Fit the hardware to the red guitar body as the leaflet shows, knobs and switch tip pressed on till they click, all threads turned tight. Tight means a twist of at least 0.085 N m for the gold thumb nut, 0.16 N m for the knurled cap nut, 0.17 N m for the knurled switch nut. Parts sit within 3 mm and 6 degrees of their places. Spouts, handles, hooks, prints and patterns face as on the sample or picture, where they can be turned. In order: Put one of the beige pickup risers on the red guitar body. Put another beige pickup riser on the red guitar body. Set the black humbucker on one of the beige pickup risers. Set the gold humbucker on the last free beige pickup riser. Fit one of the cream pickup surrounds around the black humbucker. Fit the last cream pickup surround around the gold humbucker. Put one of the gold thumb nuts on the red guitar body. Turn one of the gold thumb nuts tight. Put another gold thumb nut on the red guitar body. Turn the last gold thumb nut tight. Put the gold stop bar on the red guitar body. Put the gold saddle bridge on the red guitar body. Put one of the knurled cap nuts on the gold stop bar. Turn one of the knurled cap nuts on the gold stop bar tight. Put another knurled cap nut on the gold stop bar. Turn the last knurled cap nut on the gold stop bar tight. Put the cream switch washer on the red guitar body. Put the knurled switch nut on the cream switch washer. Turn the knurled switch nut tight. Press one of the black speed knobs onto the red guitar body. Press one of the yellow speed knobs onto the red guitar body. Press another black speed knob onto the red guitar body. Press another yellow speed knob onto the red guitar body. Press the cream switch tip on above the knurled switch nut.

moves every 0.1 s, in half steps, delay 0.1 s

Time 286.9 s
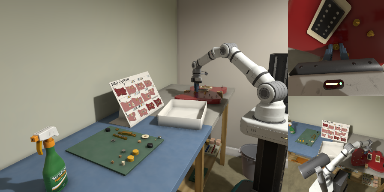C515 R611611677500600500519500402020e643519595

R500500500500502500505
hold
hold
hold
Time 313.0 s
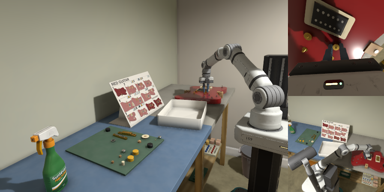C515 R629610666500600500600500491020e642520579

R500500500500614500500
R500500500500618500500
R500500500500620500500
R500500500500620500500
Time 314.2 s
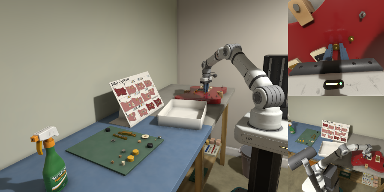C515 R629610666500600500416500445020e642520579

R500500500500620500500
R500500500500620500500
R500500500500620500500
R500500500500620500500
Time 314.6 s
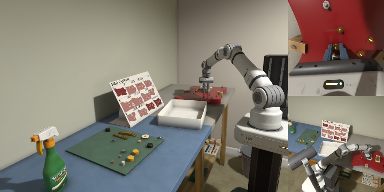C515 R629610666500600500403500526020e642520579

R500500500500618500500
R500500500500618500500
R500500500500620500500
R500500500500620500500
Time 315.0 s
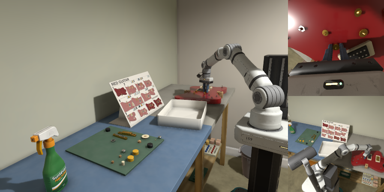C515 R629610666500600500454500589020e642520579

R500500500500620500500
R500500500500620500500
R500500500500620500500
R500500500500620500500
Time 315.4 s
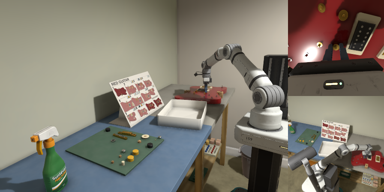C515 R629610666500600500536500593020e642520579

R500500500500620500500
R500500500500612500500
R500500500500572500500
R500500500500530500500
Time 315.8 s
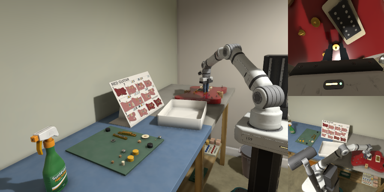C515 R629610666500600500592500539020e642520579

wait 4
R502500500
hold
hold
R502502500500500500510
R502502500500500500505
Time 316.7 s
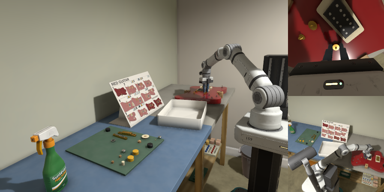C515 R629610666500600500594500534020e642520579

hold
hold
R500498498500474500500
R500498498500430500500
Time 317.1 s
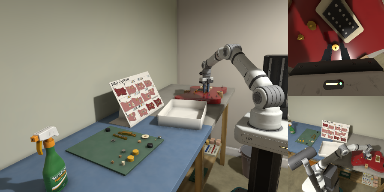C515 R629611666500600500594500534025e642520580

R500498500500396500500
R498498500500382500500
R498500500500380500500
R500500500500380500500
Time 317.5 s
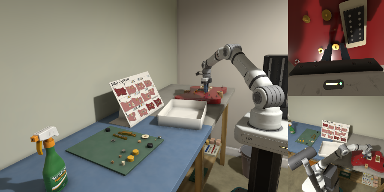C515 R629611666500600500557500583025e642520579

R500500500500380500500
R500498500500380500500
R500498500500380500500
R500500498500382500500
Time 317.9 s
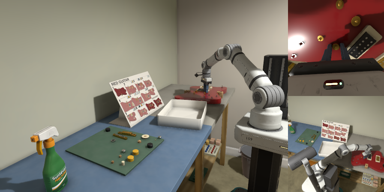C515 R629611666500600500476500597025e642520579

R500500498500382500500
R500500500500380500500
R500498500500380500500
R500500500500380500500
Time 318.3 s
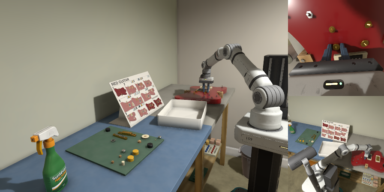C515 R629610666500600500412500547025e642520579

R500500500500380500500
R500500500500380500500
R500500500500382500500
R500500498500382500500
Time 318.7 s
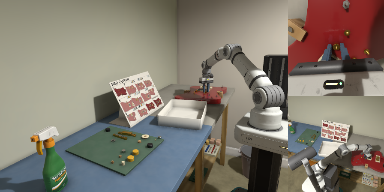C515 R629611666500600500406500465025e642520579

R500498498500380500500
R500498500500380500500
R500500500500380500500
R500500500500380500500
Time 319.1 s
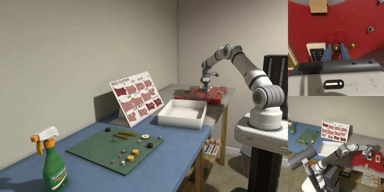C515 R630610666500600500463500407025e642520579

R498500500500380500500
R498500500502382500500
R500500500502382500500
R500498500500380500500
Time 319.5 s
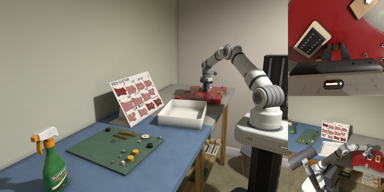C515 R629611666500600500545500410025e642520579

R500498500500380500500
R500500500500380500500
R500500498500406500500
R500500498500450500500
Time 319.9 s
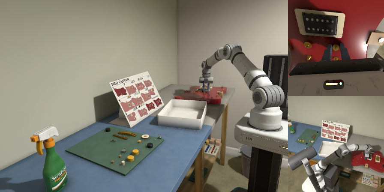C515 R629610666500600500596500474025e642520579

R500500500500486500490
hold
hold
hold
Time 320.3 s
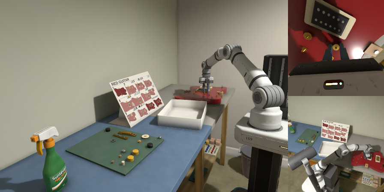C515 R629611666500600500600500495020e642520579

R502500500500526500500
R502500500500570500494
R502500500500604500500
R502500500500618500500
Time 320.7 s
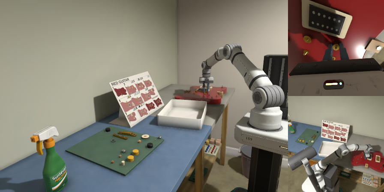C515 R629611666500600500597500475020e642520579

R502500500500620500500
R502500500500620500500
R502500500500620500500
R502500500500622500500
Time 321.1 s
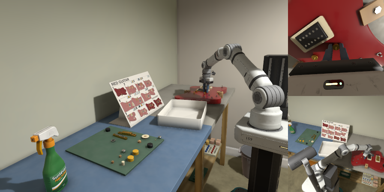C515 R629611666500600500547500412020e642520579

R502500500500622500500
R502500500500620500500
R502500500500620500500
R502500500500620500500
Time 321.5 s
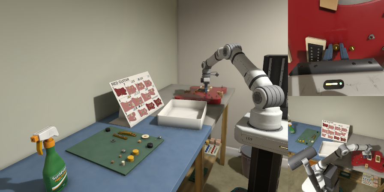C515 R629611666500600500465500406020e642520579

R502500500500620500500
R502500500500620500500
R502500500500620500500
R502500500500620500500
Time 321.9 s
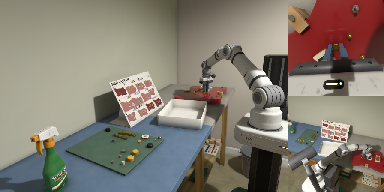C515 R629611666500600500407500463020e642520579

R502500500500622500500
R502500500500622500500
R502500500500620500500
R502500500500620500500
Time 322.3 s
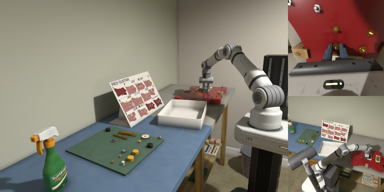C515 R629611666500600500411500545020e642520579

R502500500500620500500
R502500500500620500500
R502500500500620500500
R502500500500620500500
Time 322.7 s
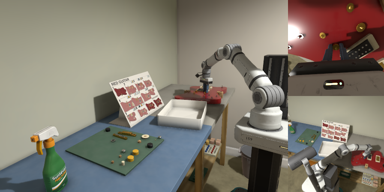C515 R629611666500600500473500596020e642520579

R502500500500620500500
R502500500500622500500
R502500500500622500500
R502500500500620500500
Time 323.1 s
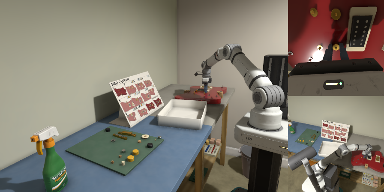C515 R629611666500600500554500584020e642520579

R502500500500594500500
R502498500500550500500
R502498500500516500500
hold
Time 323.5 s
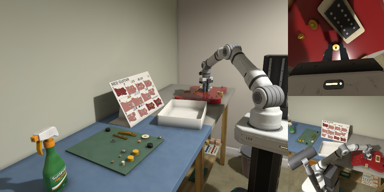C515 R629611666500600500593500536020e642520579

hold
R502498500500500500510
R502498500500500500505
hold
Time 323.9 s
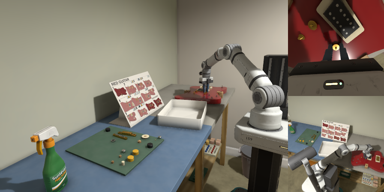C515 R629611666500600500594500535022e642520579

hold
R498500500500478500500
R498500500500438500500
R500500498500406500500
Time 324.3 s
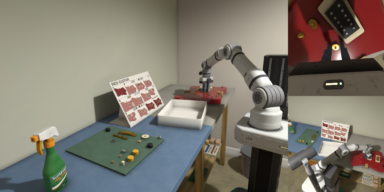C515 R629611666500600500590500544025e642520579

R500500498500394500500
R500500500500394500500
R500500500500394500500
R500500500500392500500
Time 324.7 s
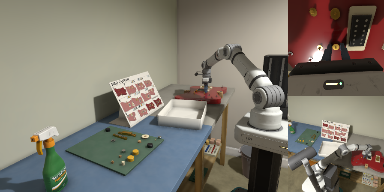C515 R629611666500600500537500593025e642520579

R500498500500392500500
R500498500500394500500
R500500500500394500500
R500500498500416500500
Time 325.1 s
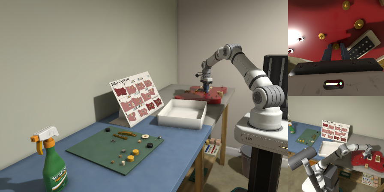C515 R629611666500600500464500593025e642520579

R500500498500456500500
R500500500500486500490
hold
hold
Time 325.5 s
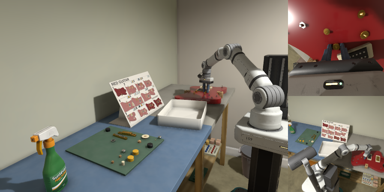C515 R630611666500600500438500579025e642520579

hold
R500498498
hold
R500498498500522500494
R500498498500556500500
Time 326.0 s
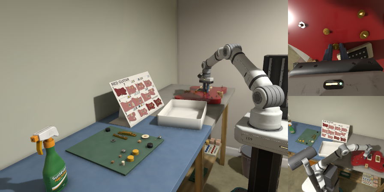C515 R629611666500600500438500579020e642520579

R500498498500584500500
R500498498500594500500
R500498498500596500500
R500498500500598500500
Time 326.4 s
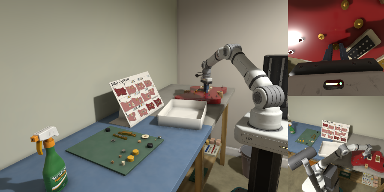C515 R630611666500600500483500599020e642520579

R500498500500598500500
R500500500500600500504
R498500500500578500500
R498500502502542500500
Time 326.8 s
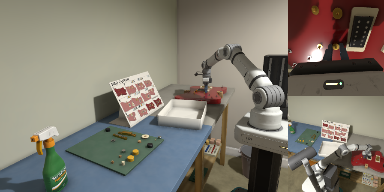C515 R630611666500600499548500588021e642520579

R500500502502514500500
hold
R500500500500502500500
hold
hold
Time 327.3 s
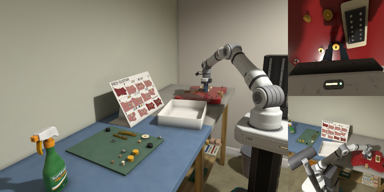C515 R629611666500600500563500577020e642520579

R500500500500500500510
R500500500500500500505
hold
hold
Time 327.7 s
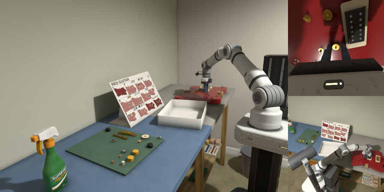C515 R629611666500600500563500577025e642520579

R500498500
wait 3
R500480500
R496460494500496500500
R476442476500482500500
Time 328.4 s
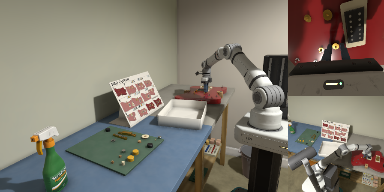C515 R629608666500600500563500577025e642520579

R452442449500466500500
R428448425500452500500
R415460408500446500503
R409468402500444500500
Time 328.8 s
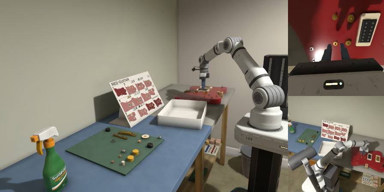C515 R619597655500600500541500591025e639509571

R407474400500444500500
R407478400498444500500
R407480400498444500500
R407482400498444500500
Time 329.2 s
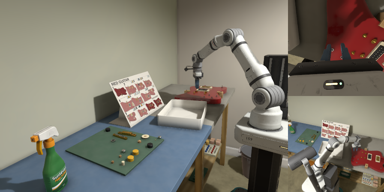C515 R600592635500600500503500600028e632498557

R406484398500444500500
R406486398500444500500
R407486400498444500500
R407488400498444500500
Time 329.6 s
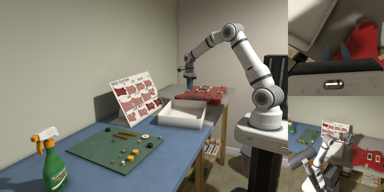C515 R580589614501600501464499593028e626491544

R405488401498444500500
R404490399498444502500
R405492401498446502500
R407498400500446500500
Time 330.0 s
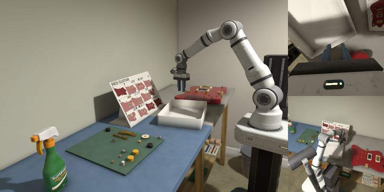C515 R561587594500600500430500572028e619488534

R406502398500444500500
R406504398498444500500
R407508400498444500500
R405512401498444500500
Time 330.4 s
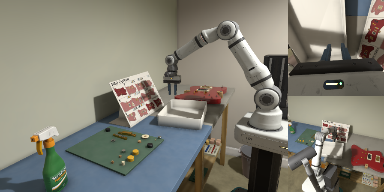C515 R542587574501600500408500539028e612489526

R405514401500444502500
R407516400500444502500
R407518400500444502500
R407522400498444500500
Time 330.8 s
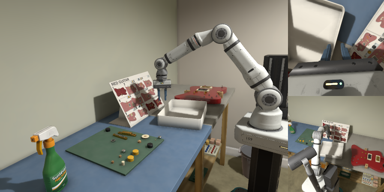C515 R522590553500600501400500500028e601492520

R407524402498444500500
R407524402498444500500
R407524400500446502500
R407526400500446502500
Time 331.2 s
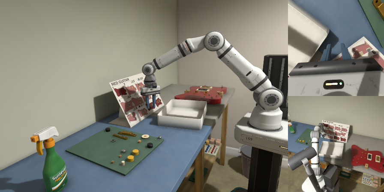C515 R503595533501600500408501461028e588501513

R409528402500444500500
R409532404498444500500
R409534404498444500500
R417534412500448502500
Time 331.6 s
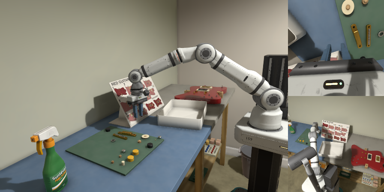C515 R484601513501600500430500429028e574515505

R428534423500456502500
R448534444500466502500
R467532464498476500500
R485518485500488500500
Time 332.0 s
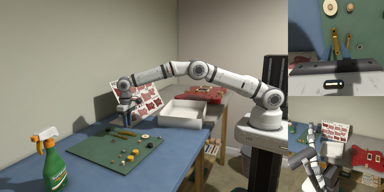C515 R470608499500600501454501411028e563533497

hold
R500498500500500502500
hold
hold
